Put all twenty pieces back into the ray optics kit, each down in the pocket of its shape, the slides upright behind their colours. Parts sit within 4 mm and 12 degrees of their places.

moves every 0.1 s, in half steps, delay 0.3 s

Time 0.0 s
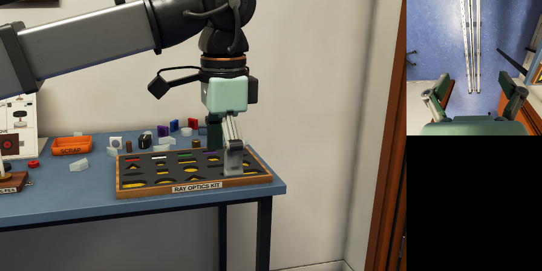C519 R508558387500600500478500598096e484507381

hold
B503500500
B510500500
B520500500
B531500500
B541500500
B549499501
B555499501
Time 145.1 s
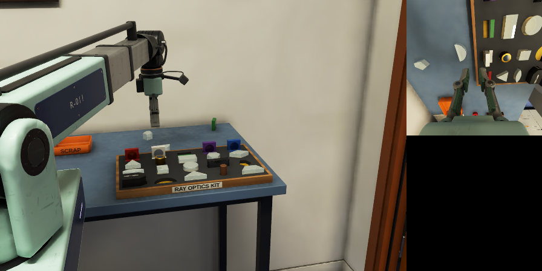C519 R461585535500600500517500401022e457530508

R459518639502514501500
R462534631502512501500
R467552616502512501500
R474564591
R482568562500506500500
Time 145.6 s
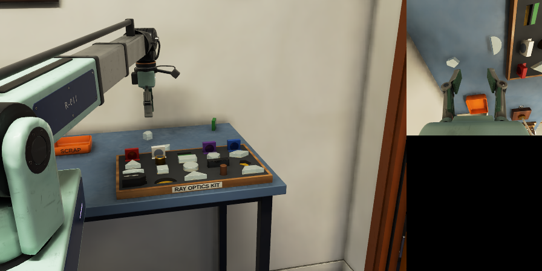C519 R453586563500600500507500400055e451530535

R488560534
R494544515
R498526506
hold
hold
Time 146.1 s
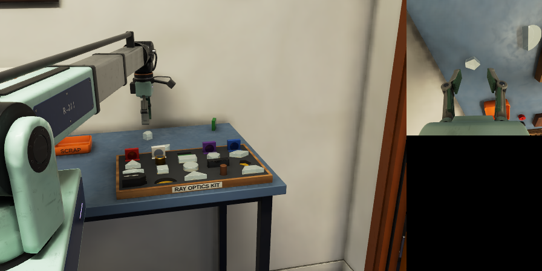C519 R449598577500600500503499400055e446540552

hold
hold
R500520500
R501538503
R501548503
R501544503
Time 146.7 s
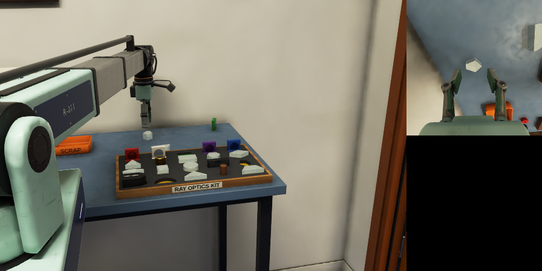C519 R448600578500600500502500400055e446543553

R500534500
R500524500
R500514500
hold
hold
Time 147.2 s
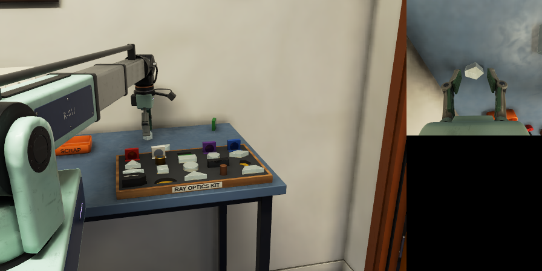C519 R449608578500600500503500400055e446550553

R500500500500500500460
R500500500500500500460
R500500500500500500460
R500500500500500500460
R500500500500500500460
hold
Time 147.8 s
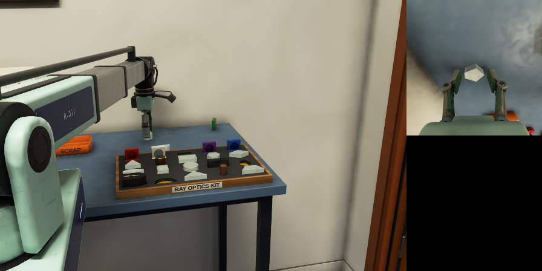C519 R449609578500600500503500400053e446551553

R501496498
R504476495
R511454489
R532438470500498500500
R555434449500496500500
R578444430500494500500
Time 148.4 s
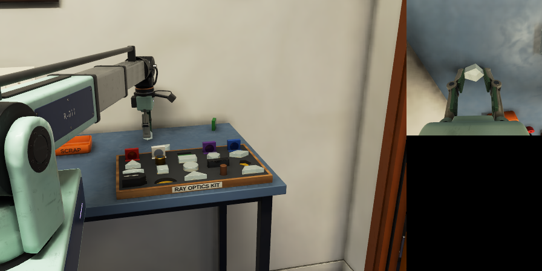C519 R449609578500600500503500400040e446551553

R592454416500494500500
R598468410500492500500
R602478407500492500500
R603484405500492500500
R604490406500494500500
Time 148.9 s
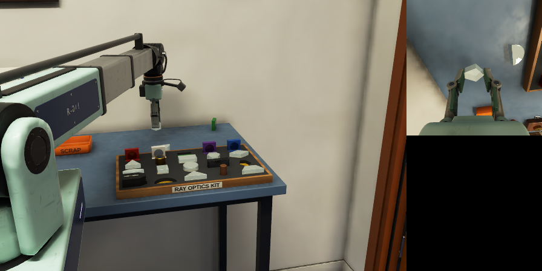C519 R460597568500600500505500400040e456540544

R605494404500494500500
R604496406498494499500
R605498404498492499500
R604500406498492499500
R603502403500492500500
